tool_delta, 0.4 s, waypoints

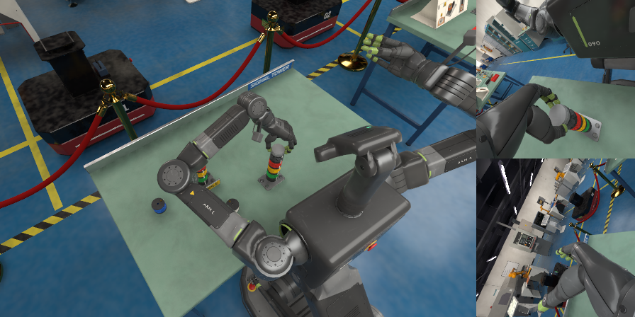R 359 408 647, -93 -7 36, 33 27 91, 96, tips 15 -12 123, 21 106 124, 4 106 125, -13 107 122, -28 104 102. L 150 751 550, 0 100 0, -100 0 4, 42, tips 17 -18 124, 24 -75 125, 6 -75 125, -10 -43 56, -22 -42 51. Base. Camera 970, 1 83 56, 100 -1 0

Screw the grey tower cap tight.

R500500500500500500500t500500500 L500500500500500507485t496467490i499516496m500515495r500500500l500500500
